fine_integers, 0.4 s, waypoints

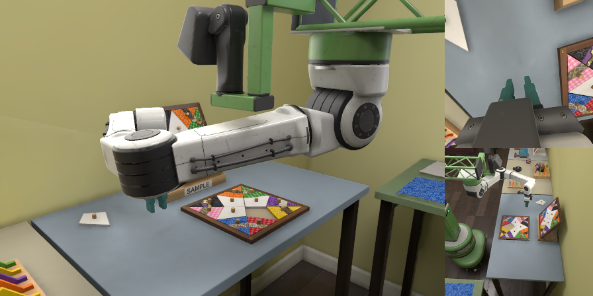R 756 141 903, -1 -1 -100, -12 -99 1, 25. Base. Camera 41 627 1290, 67 -69 -26, -72 -70 0
75574,14052,90312,31288,-1912,-93,2469,0,0,0

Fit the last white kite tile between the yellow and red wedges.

88516,22625,90135,31401,1212,-48,2470,0,-9,1
